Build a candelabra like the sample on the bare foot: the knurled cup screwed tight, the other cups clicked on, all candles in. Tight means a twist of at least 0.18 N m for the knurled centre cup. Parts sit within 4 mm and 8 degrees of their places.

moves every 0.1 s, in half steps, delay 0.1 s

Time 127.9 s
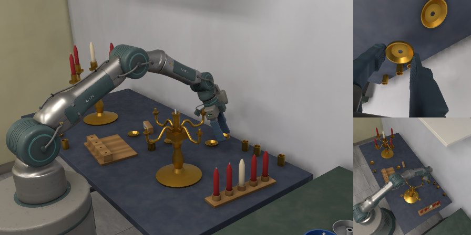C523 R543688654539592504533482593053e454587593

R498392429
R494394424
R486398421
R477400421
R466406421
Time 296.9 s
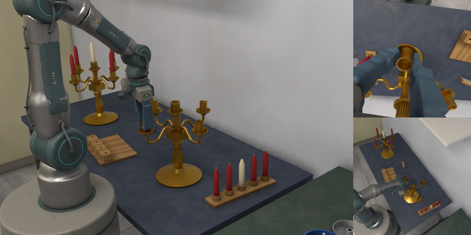C523 R464648588502600503457499590028e411529527

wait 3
R499498497
R499502497
R499506497
R498510499
R500512500
R500514500
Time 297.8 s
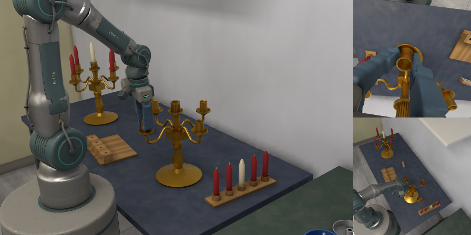C523 R464648587502600502458499591028e411529527

R500514500
hold
R502512501
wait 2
R502506501
R502500501
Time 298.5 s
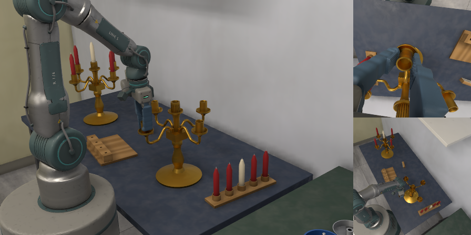C523 R464649587502600502458499591028e411529528

R500494500
R500490500
R500490500
R498492499
hold
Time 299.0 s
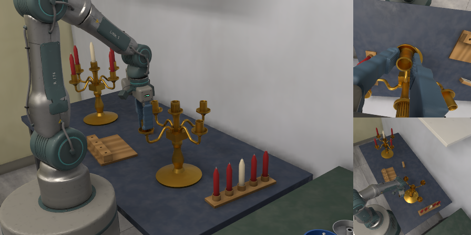C523 R464648588501600502458499591028e411529527

hold
hold
R498500499
R498504499501500498512
R498504499
hold
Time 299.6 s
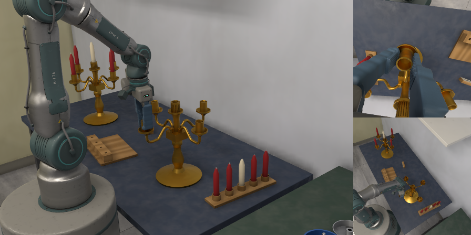C523 R464648588502600503458498591028e411529527

hold
hold
R499498497
hold
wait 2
R497480501
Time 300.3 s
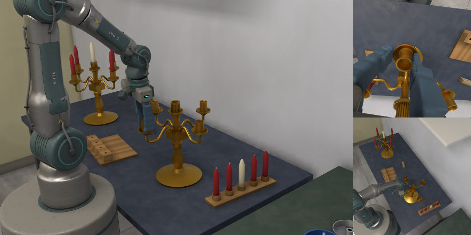C523 R464648588502600503457498590040e411529527

R496462503
R496450503
R499448497
R514444480
R533440463499500502500
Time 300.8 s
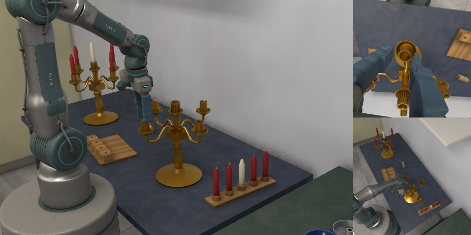C523 R464638588503600503457498590040e408529523

R561450443
R584464431
R602482431497500501500
R612494438
R619508450
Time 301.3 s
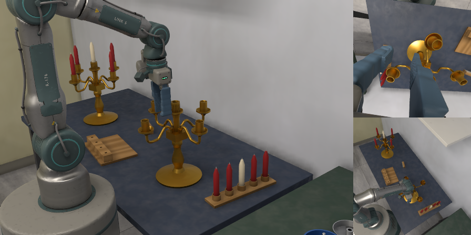C523 R483629573501600503457497590040e407529523

R620520462496500498500
R619534475
R618544485496500498496
R614554497
R612562507
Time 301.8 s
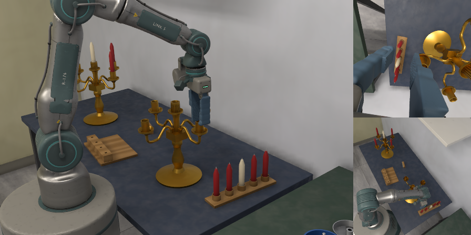C523 R514636567500600502457498590036e430532533

R603572516498500499500
R595578523
R584584529
R571582532499500497500
R552576530
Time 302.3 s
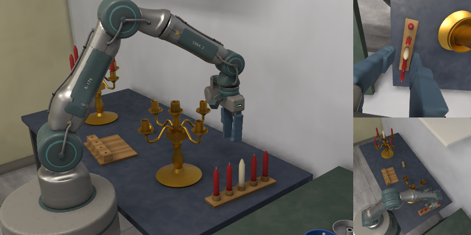C523 R538656572499600501457499590036e458544542

R539568525
R523556518
R514542513
R504522506
hold
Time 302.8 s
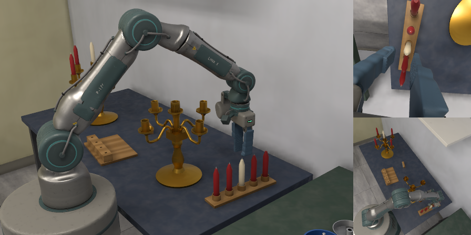C523 R546670576499600500457500590036e470554547

hold
hold
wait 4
R496496503
hold
hold
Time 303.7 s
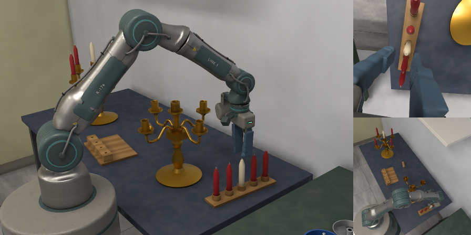C523 R546671577500600500457500590036e471555548

hold
R498518499
R500540500
R500560500
R500564500
R498562499
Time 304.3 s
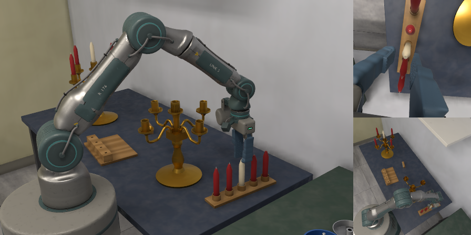C523 R546678577499600500457500590036e474558549

R498556499
R499542497
R500528496
R500514496
hold
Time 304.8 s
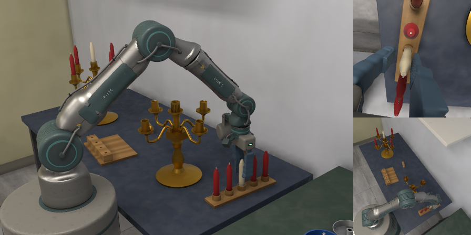C523 R547691576500600500457500590036e480564550

hold
R498496499498500499464
hold
hold
hold
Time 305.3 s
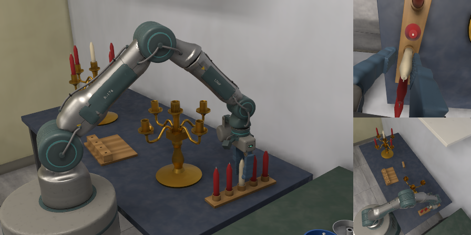C523 R547692576500600500457500590024e480564551

hold
hold
R497478501
R497460501
R497450501
R496458498
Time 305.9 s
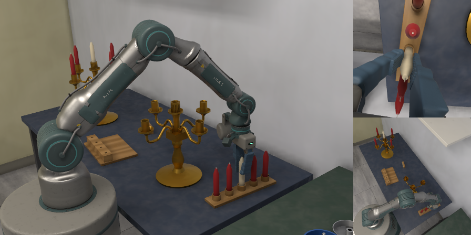C523 R547690576500600500457500590019e478562550

R498472499
hold
R497496501
hold
R496492500
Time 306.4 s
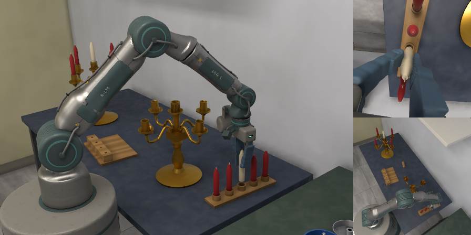C523 R547683576500600500457500590019e476560549

R495474502
R491450505
R485422508
R476404513
R468390516
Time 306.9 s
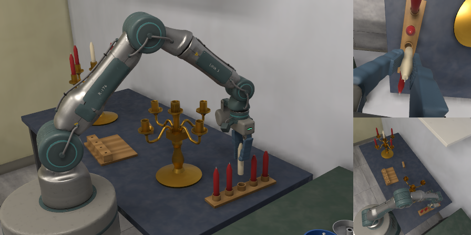C523 R546675577500600500457500590019e472556548

R461386521502500501500
R455386525
R451388528
R445390531
R439394535
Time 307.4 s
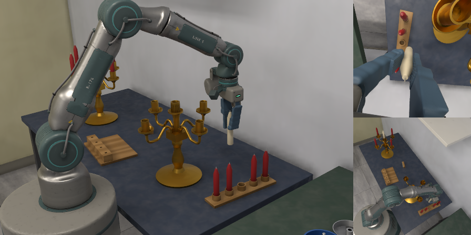C523 R536647582500600501457500590019e456544545

R433400539
R429406541
R423412545
R418420547
R414434550
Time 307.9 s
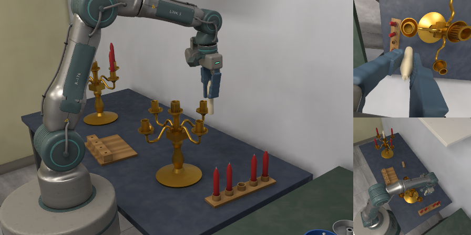C523 R520622592500600500457500590019e440536543

R415450548
R424470543
R436488536
R455506525
R473518516502500501500
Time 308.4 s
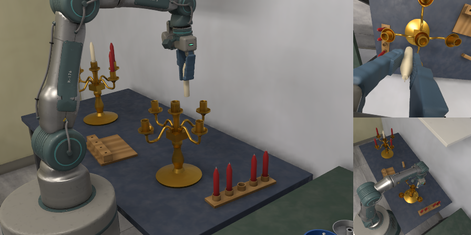C523 R500611603500600500457500590019e429533541

R486516507
R496506500502500501500
hold
hold
hold
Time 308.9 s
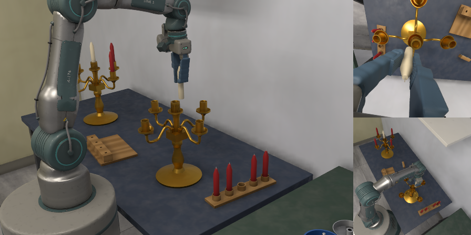C523 R497614605500600501457499590019e428533541

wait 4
R499498497
hold
hold
hold
R488500503
R475502506
R470504508
R472504507499500502500
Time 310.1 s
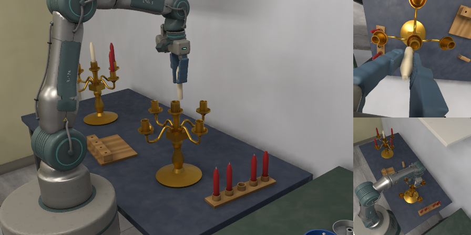C523 R495615606500600501457499590019e427533541

R480508506
R490510502
R496506500
hold
hold
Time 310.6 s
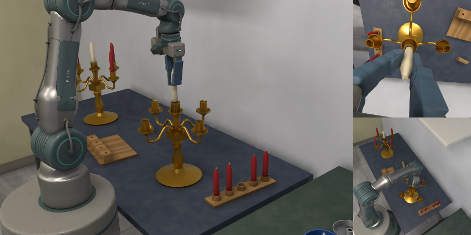C523 R491617607499600500457499590019e426532541

R499498497
R499500497
R499504497
R498506499
R498508499
R499510497
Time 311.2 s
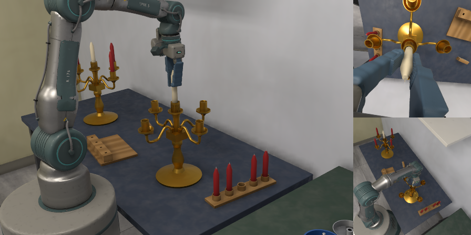C523 R491618607499600500457499590019e426532541

R499510497
R498510499
R498510499
R498510499
R499510497
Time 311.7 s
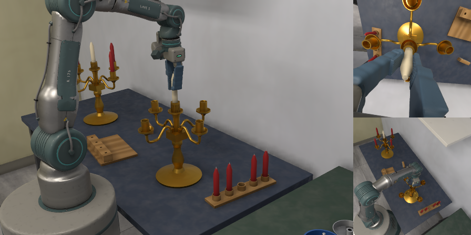C523 R491622607499600500457499590019e426533542

R499508497
R498508499
hold
R498498499
hold
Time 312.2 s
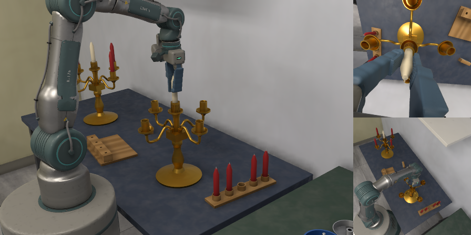C523 R491623607499600500457500590019e427533542

hold
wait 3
R498498499500500500512
hold
hold
hold
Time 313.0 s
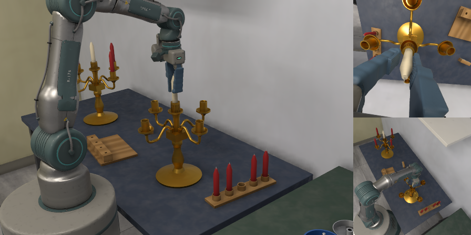C523 R491623607499600500457500590030e427533542

hold
hold
R497478501
R496458503
R497446501
R498446499
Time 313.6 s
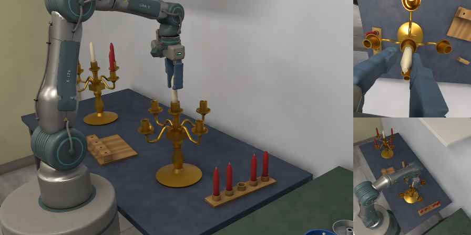C523 R491618608499600500457499590031e426533542

R498446499
R497444496
R495438491498502499500
R493436477498504499500
R490454442500510500500
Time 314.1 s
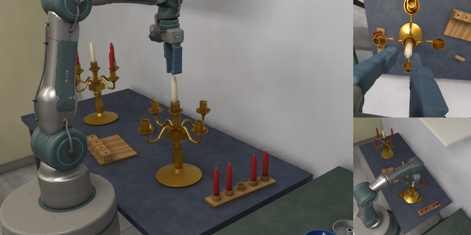C523 R490604607499600500458500591031e424532540

R489482405500518500500
R501516383500524500500
R518544384500528500500
R538568397500530500500
R549580408498530499500
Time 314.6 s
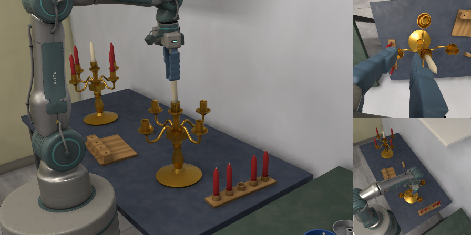C523 R491606583499600501475499597031e415530529

R559590423498532500500
R564598436498532500505
R566602451498534498500
R568606462498532498500
R566610472498532498500
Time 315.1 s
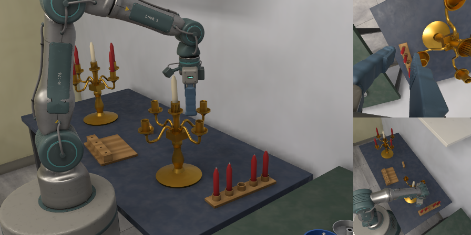C523 R507630566499600501504499600036e424531531

R563614478498532498500
R557612487498528496500
R550608493499524496500
R538596498499520496500
R527582499499516498500
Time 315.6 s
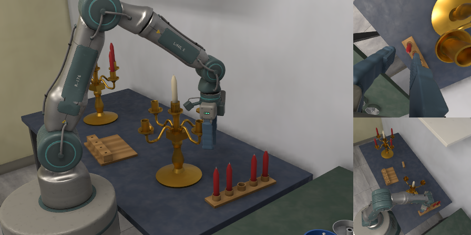C523 R522658562499600500528500596036e446538537

R515564502499510498500
R507548502
R501526502
R498508501501500497500
hold
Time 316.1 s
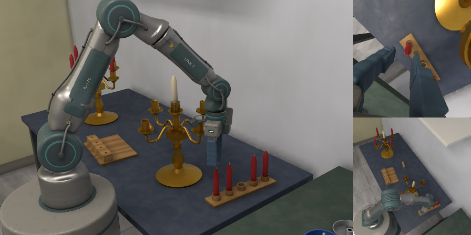C523 R525671562499600500534501594036e457543540

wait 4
R496496501
hold
hold
R498498501
hold
hold
R498518501
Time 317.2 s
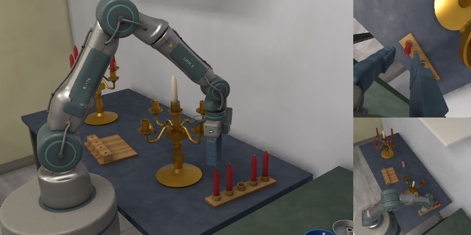C523 R525671563500600500534500594036e457543540

R500538500
R502558499
R502564499
R497564499
R497556497
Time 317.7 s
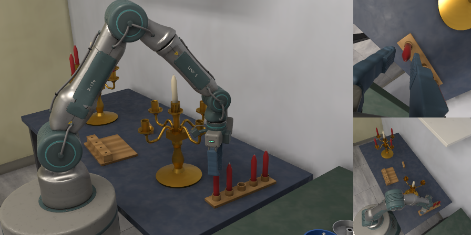C523 R526680563500600500534500594036e463548542

R496542495
R496528495
R495512498
R495504498
R497498499
